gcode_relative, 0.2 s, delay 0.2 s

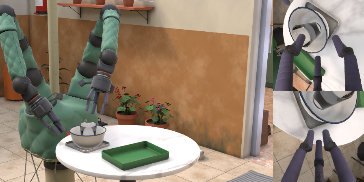R 463 -311 69, 50 40 -77, 77 19 61, 21. L 491 -153 131, 13 -45 -88, -79 49 -37, 62. Camera 1926 -1319 645, -69 69 -22, 70 71 1

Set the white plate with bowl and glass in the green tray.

T1 G91 G1 X0.0 Y-0.1 Z0.0
T2 G91 G1 X-6.9 Y5.1 Z-7.0 A5.1 B-5.1 C-4.3 S46.6
